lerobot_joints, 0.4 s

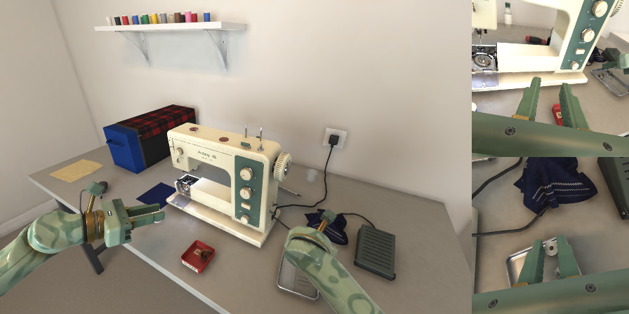R joints 50 2 -50 82 24 -101 -88, 632 -49 39, 68 -15 -72, -21 -98 0, 18. L joints -7 51 17 115 -92 42 -56, 510 352 157, 79 -55 -27, -57 -82 1, 27. Torso joints 251. Base. Head 19 29. Camera 190 29 551, 83 28 -49, 32 -95 0
{"right_j1.pos": 50.3, "right_j2.pos": 2.1, "right_j3.pos": -50.2, "right_j4.pos": 82.1, "right_j5.pos": 23.7, "right_j6.pos": -101.5, "right_j7.pos": -88.1, "right_grip.pos": 17, "left_j1.pos": -6.6, "left_j2.pos": 50.6, "left_j3.pos": 17.1, "left_j4.pos": 115.0, "left_j5.pos": -92.4, "left_j6.pos": 41.9, "left_j7.pos": -56.4, "left_grip.pos": 25, "t1.pos": 250.5, "forward.pos": 0.0, "left.pos": 0.0, "turn_left.pos": 0.0, "pan.pos": 18.5, "tilt.pos": 29.5}

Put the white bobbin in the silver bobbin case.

{"right_j1.pos": 47.8, "right_j2.pos": -3.4, "right_j3.pos": -49.5, "right_j4.pos": 87.3, "right_j5.pos": 23.3, "right_j6.pos": -112.1, "right_j7.pos": -84.7, "right_grip.pos": 14, "left_j1.pos": -6.6, "left_j2.pos": 50.6, "left_j3.pos": 17.1, "left_j4.pos": 115.0, "left_j5.pos": -92.4, "left_j6.pos": 41.9, "left_j7.pos": -56.4, "left_grip.pos": 25, "t1.pos": 250.6, "forward.pos": 0.0, "left.pos": 0.0, "turn_left.pos": 0.0, "pan.pos": 18.5, "tilt.pos": 29.5}
